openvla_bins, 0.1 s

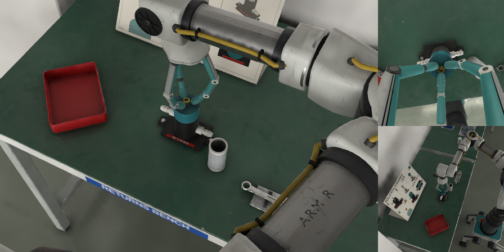R -5 -56 909, 0 56 83, 38 77 -52, 15, tips 0 -13 199, 13 7 199, -12 7 200. Base. Camera 845, 0 -56 -83

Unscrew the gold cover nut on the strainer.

128 128 128 128 152 163 28 128 128 128 128 128 128 128 128 128 128 128 128
